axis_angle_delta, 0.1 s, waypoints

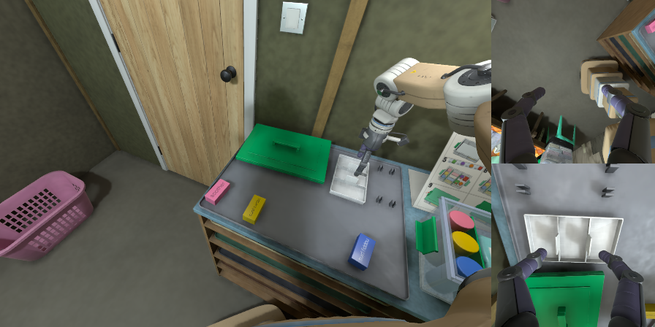R 441 -552 89, 0 0 -100, -71 70 0, 84, tips 0 -51 146, 0 50 147. L 368 349 385, 0 0 -100, 0 -100 0, 91, tips 0 54 146, 0 -53 147. Base. Head -18 46. Camera 97 -26 596, 66 -21 -72, -31 -95 0

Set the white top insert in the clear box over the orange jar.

right position: 0.1 0.1 -1.9; rotation: -0.28 -0.50 -0.82 0.5; gripper: 8.4; thumb: 0.0 0.0 0.0; index: 0.0 0.0 0.0
left position: 0.0 0.0 0.0; gripper: 9.2; thumb: 0.0 0.1 0.0; index: 0.0 0.0 0.0
base: 0.0 0.0 0.0
head: 0.4 0.7
